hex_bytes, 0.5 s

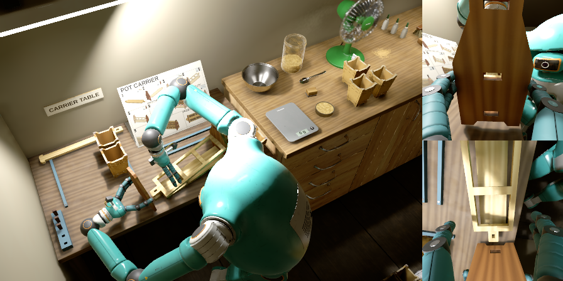R -214 1316 987, 12 99 10, 64 0 -77, 126, tips 0 -75 145, 12 74 146, -12 74 147. L -317 1329 901, 77 -13 62, 63 -1 -78, 119, tips 0 68 146, 12 -68 147, -12 -68 147. Base. Camera 1443, -2 75 66, 100 2 0

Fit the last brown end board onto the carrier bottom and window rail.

8197F3A977CD8BB8410008008008008008008008008008008008008008008008002CD800800800800800800800800800800800800
